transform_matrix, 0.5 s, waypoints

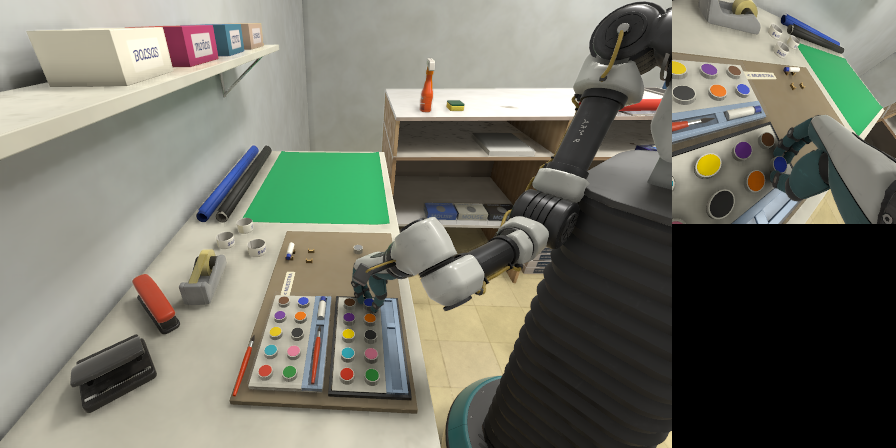R 472 -320 885, 0 0 -100, -8 -100 0, 17, tips 15 30 124, 24 62 126, 6 61 125, -10 43 56, -22 42 51. Base. Camera 820 43 1374, -50 -69 -52, -80 60 -1
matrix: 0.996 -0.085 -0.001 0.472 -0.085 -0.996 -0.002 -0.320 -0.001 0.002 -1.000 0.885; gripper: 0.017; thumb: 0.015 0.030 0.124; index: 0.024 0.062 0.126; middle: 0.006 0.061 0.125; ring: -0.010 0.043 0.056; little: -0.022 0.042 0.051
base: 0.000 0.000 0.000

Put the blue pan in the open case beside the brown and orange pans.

matrix: 0.997 -0.079 -0.002 0.472 -0.079 -0.997 0.004 -0.319 -0.002 -0.003 -1.000 0.889; gripper: 0.026; thumb: 0.015 0.024 0.124; index: 0.024 0.068 0.126; middle: 0.006 0.068 0.126; ring: -0.010 0.042 0.056; little: -0.021 0.041 0.051
